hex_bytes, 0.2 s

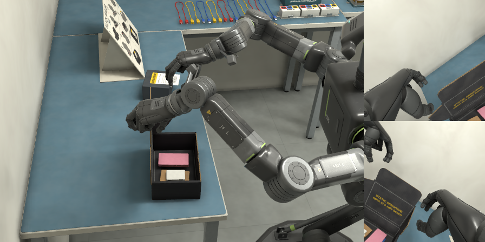R -1 888 1251, -42 89 -16, -90 -44 -9, 30, tips 16 25 124, 24 70 125, 7 69 125, -10 40 66, -21 39 59. L -83 857 998, -17 96 21, 98 18 -5, 50, tips 15 -14 124, 24 -79 125, 7 -79 125, -10 -40 65, -22 -40 58. Base. Camera 1175, 1 64 77, 100 -1 0

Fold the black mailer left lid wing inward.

98B94876095373182CE8380586E7E87FA7CA7FC7FA7C67F58008008007FD7FF7E760F8698D281C89183E7A68008008008008008008008008008017FF80E80980880E800800800
